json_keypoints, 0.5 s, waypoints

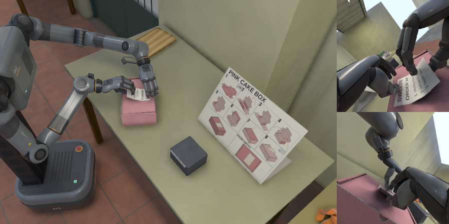R 549 1 119, 65 3 -76, 76 2 65, 16, tips 17 29 123, 25 62 124, 6 62 124, -14 62 121. L 637 -18 107, 11 -41 -91, -21 88 -42, 24, tips 17 -28 123, 25 -68 124, 6 -68 124, -14 -68 121. Base. Camera 638 -958 1107, 6 63 -77, 99 -10 0
{"right": {"points": [470.8, -2.9, 210.1, 535.2, 0.3, 107.3, 562.8, 1.0, 131.0], "thumb": [17.0, 29.4, 122.8], "index": [24.9, 62.2, 124.3], "middle": [5.6, 62.3, 124.1], "ring": [-13.9, 61.8, 120.8]}, "left": {"points": [623.8, 30.5, 215.9, 632.4, 0.9, 97.9, 641.5, -37.6, 116.3], "thumb": [16.6, -28.2, 122.9], "index": [25.5, -68.4, 124.2], "middle": [5.6, -68.3, 124.4], "ring": [-14.5, -68.3, 120.8]}, "base": [0.0, 0.0, 0.000]}

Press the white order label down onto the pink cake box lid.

{"right": {"points": [498.9, -1.9, 227.3, 532.6, 0.8, 110.6, 567.7, 1.7, 127.2], "thumb": [17.0, 28.1, 123.9], "index": [24.4, 62.4, 124.3], "middle": [5.6, 62.7, 124.1], "ring": [-14.2, 62.6, 121.1]}, "left": {"points": [625.3, 29.6, 203.6, 631.3, 6.9, 82.2, 643.9, -45.8, 107.3], "thumb": [15.9, -11.8, 125.0], "index": [25.2, -68.5, 124.2], "middle": [5.6, -67.8, 124.4], "ring": [-14.0, -68.2, 120.5]}, "base": [0.0, 0.0, 0.001]}
